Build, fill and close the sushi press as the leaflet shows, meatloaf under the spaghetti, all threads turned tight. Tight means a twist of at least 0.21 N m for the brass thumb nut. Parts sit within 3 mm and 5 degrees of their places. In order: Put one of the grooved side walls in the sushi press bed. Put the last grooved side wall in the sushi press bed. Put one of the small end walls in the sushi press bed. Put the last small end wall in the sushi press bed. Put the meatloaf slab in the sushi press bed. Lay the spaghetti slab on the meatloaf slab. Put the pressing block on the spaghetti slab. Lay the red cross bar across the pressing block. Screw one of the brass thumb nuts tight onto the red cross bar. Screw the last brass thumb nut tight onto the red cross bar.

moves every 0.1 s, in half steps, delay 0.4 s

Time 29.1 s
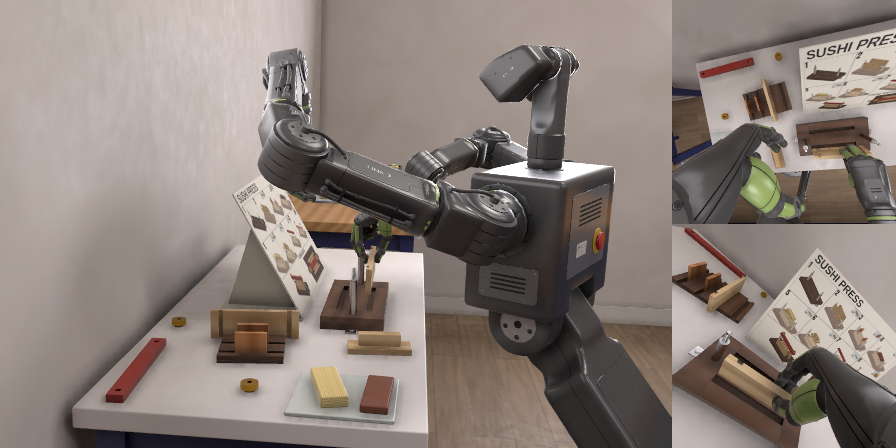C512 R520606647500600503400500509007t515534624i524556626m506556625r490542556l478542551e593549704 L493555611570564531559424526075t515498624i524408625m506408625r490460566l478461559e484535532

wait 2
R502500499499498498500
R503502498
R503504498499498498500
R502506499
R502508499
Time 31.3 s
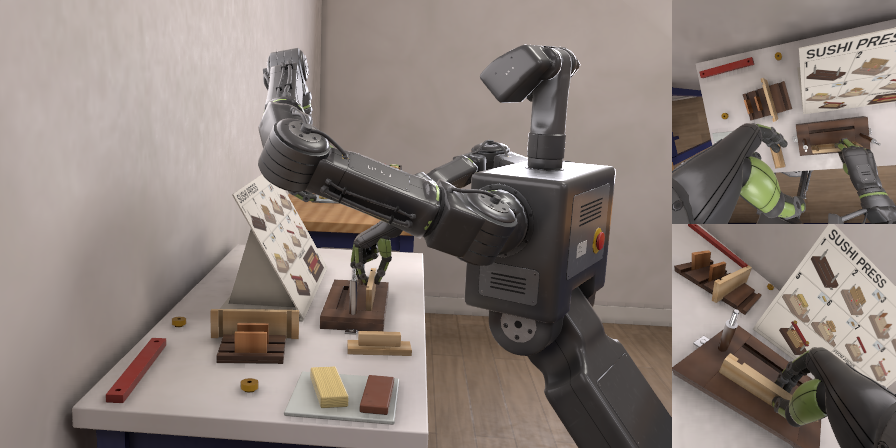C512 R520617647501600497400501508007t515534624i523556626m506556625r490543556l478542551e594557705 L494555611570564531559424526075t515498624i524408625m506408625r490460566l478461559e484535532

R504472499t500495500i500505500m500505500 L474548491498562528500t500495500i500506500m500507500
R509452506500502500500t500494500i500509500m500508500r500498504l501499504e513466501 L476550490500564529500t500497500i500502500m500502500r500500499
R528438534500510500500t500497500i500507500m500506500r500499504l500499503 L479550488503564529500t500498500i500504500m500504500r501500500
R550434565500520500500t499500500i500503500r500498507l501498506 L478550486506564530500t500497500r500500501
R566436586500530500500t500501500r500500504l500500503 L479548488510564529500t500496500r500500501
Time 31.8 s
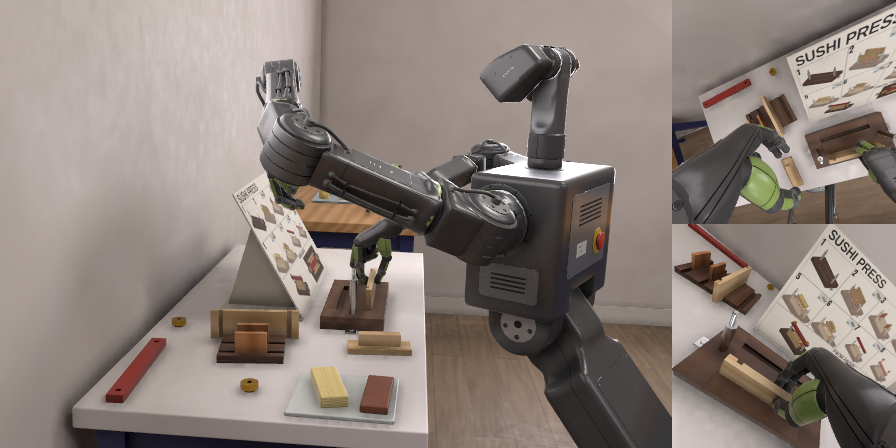C512 R520616647501600497400501508011t515532624i524558626m507558625r490543556l478542551e594557705 L487563607567573510573432509048t515485624i524422626m506422625r490460566l478461559e485533532

R572442594500536500500r500500503l500500503 L479548488514562527500t500494499i500503499m500502499r500500499
R571446597500540500500r500500502l500500502 L479550483516562523500t500498500i500501500m501500500r500500499
R569446593500540500500r500500502 L478550481519562521500t500496500i500503500m500502500
R569446593502542499500e593500494 L475550481521564520500t500501501i500499501m500499501
R570444595501542497500r500500501l501500501e587500489 L475552478524564517500t500501500i500499500
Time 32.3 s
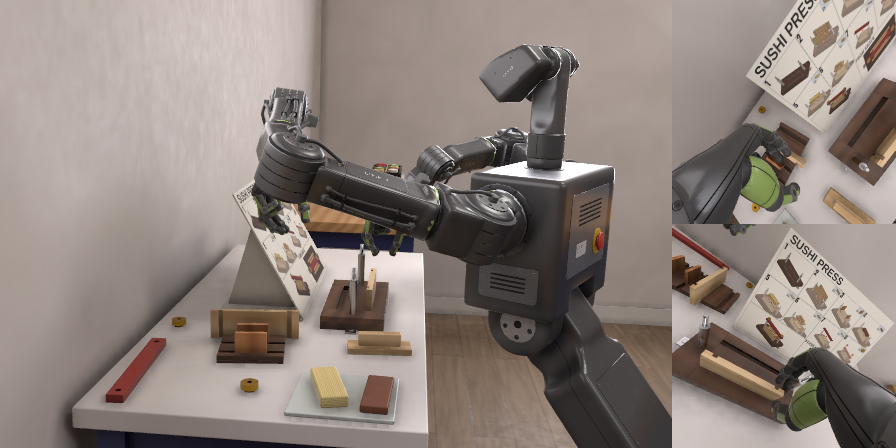C512 R529601659500600497402501522022t515528624i524565626m507565625r490541562l478540556e610549708 L479578603542589480579454459037t515480624i524428626m506428625r490460567l478461559e483540527

R570444595499542498500r500499501e580506486 L475552478525564515500m500499500
R569446593500540500500 L474550479525562512500
R564450587502534499500l500499501 L471556479525556507500
R555460576502526499500 L470562477519546504500
R538478556502516499500 L480558485511528502500
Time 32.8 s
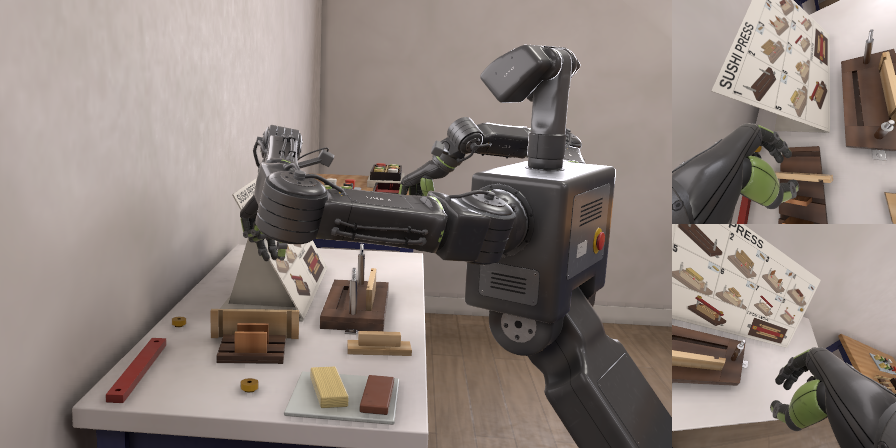C512 R549586685499600497418501557022t515528624i524565626m507565625r490541565l478540559e638549708 L471593599511598482546479414033t515477625i524429626m506429625r490460566l478461559e485553512

R527496535 L491548494506512501500
R515502519 L499528498
hold
hold
hold
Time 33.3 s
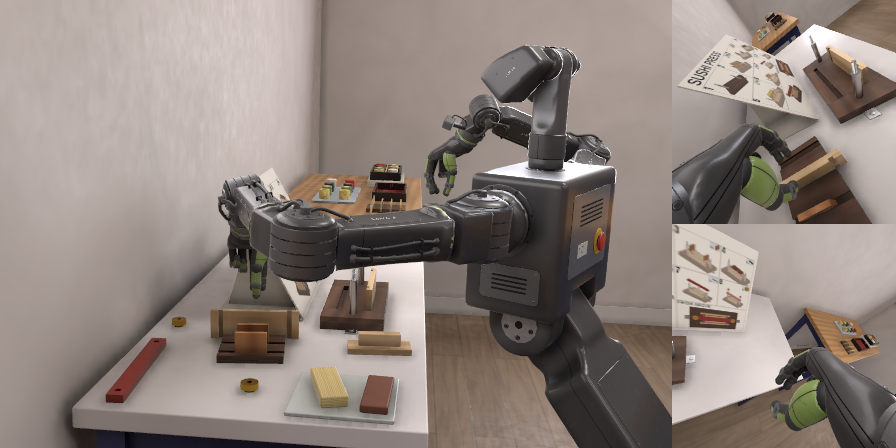C512 R564575706498600498436500577022t515528624i524565626m507565625r490540566l478539560e652553704 L463609595502600498504498400034t515478624i524429625m506429625r490460566l478461559e489563502

hold
hold
hold
L501498497
hold
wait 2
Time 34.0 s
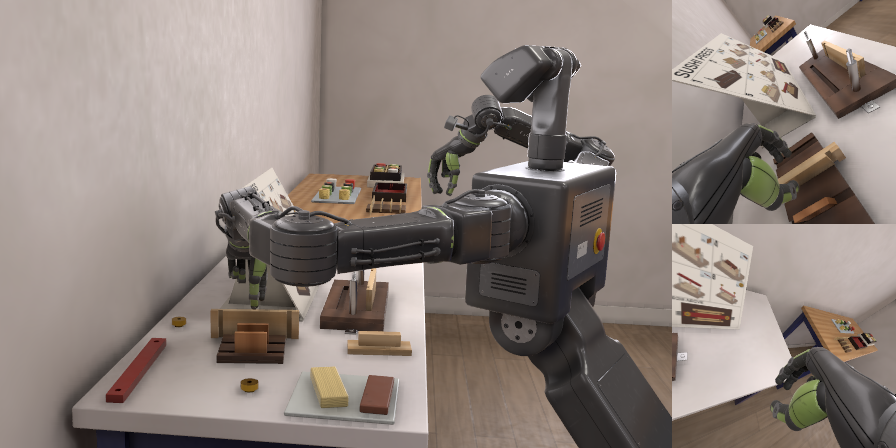C512 R566576709498600498436500577022t515528624i524565626m507565625r490540566l478539560e654554703 L463612595501600499502499400034t515478624i524429625m506429625r490460566l478461559e490564502

L502510499t500495500i500505500m500505500
L502520499
L501526497i500505500m500505500
L501526497501500502500t500496500i500505500m500505500
L502518499i500505500m500505500
L502506499t500496500i500505500m500505500
L502500499t500496500i500505500m500505500
Lt500496500i500505500m500505500
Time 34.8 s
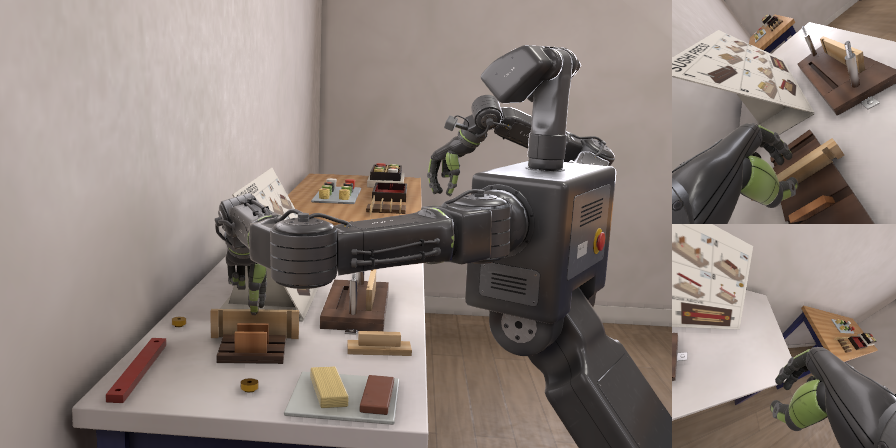C512 R566576709498600498436500577022t515528624i524565626m507565625r490540566l478539560e654554703 L463616594501600499502499400025t515473624i524434625m506433625r490460566l478461559e490566501

Lt500496500i500506500m500505500
Lt500496500i500506500m500505500
Lt500498499i500502499m500501499
Lt501492497i499503498m500502498r500500499l501500499
Lt501486495i498505497m500504497r500500497l501500497
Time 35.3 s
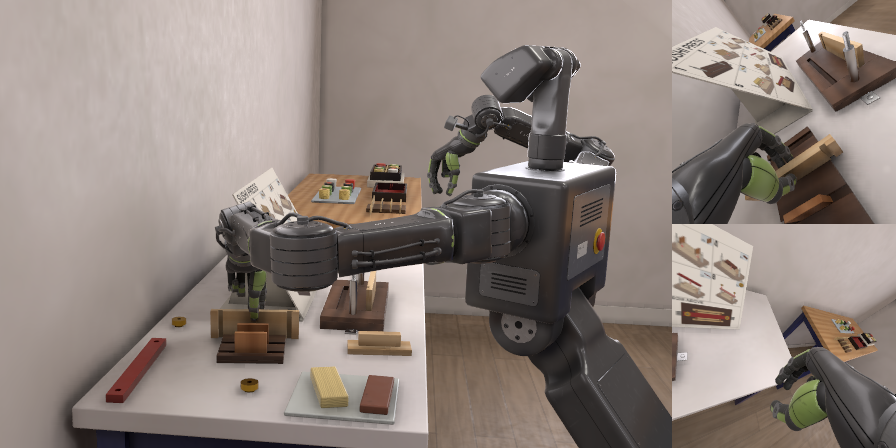C512 R566576709498600498436500577022t515528624i524565626m507565625r490540566l478539560e654554703 L463619594501600499502499400012t515468624i524441626m506441625r490460566l478461559e490566501

Lt501485495i498507497m500506497
L504482499t501487496r500500497l500500497
L507458503r500500497l500500498
L528450512500488500500l500500498e499480498
L563462532498468501500r500500497l501499498e500478500
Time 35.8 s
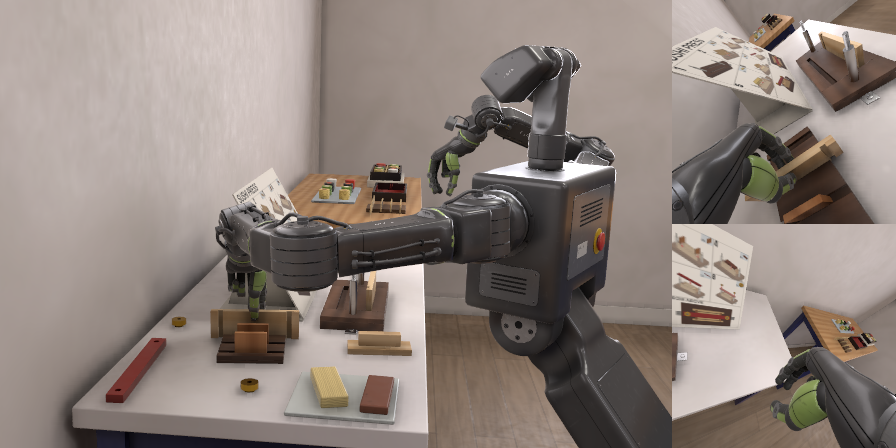C512 R566576709498600498436500577022t515528624i524565626m507565625r490540566l478539560e654554703 L463619594501600499502499400008t515466624i524443625m506443625r490460565l479461558e490566501

L581478544499454503500e493484512
L577488549499448503500r500499497l500499498e482492530
L568490553500444500500e470490555
L559490561501442502500e459486586
L552490569501440502500r499499499l500499498e455486615
